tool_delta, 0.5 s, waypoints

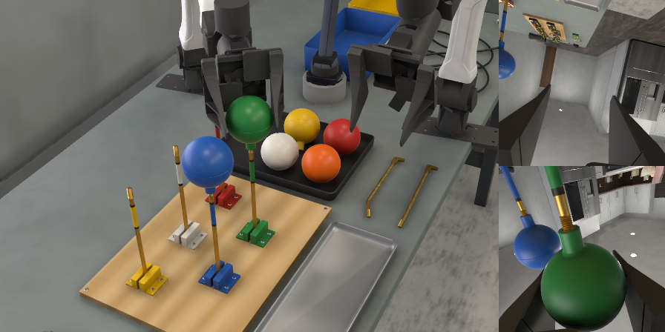R -24 585 870, 15 -1 -99, 99 0 15, 75. L 164 576 838, -46 40 -79, 87 1 -50, 75. Camera 842, -3 60 80, 100 4 0

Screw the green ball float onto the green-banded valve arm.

R500501471496500500499 L500500500500500500499
